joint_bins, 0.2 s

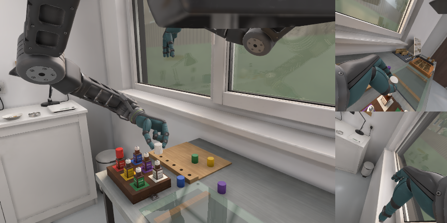R joints 58 8 -43 79 20 -90 39, 672 -45 421, 0 0 -100, 100 1 0, 96, tips 15 -12 123, 21 106 124, 4 106 125, -13 107 122. L joints 48 30 -88 69 123 -83 -55, 310 102 141, -80 9 -59, 13 99 -3, 11, tips 15 -28 124, 15 -63 125, 6 -45 63, -10 -42 56. Torso joints 492. Camera -325 234 432, 93 -25 -27, -26 -96 -3

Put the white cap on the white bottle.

128 128 128 128 128 128 128 255 128 128 128 128 128 128 128 128 128 128 128 128 125 122 127 117 128 123 122 0 128 128 128 128 128 128 128 128 128 128 128 128 128
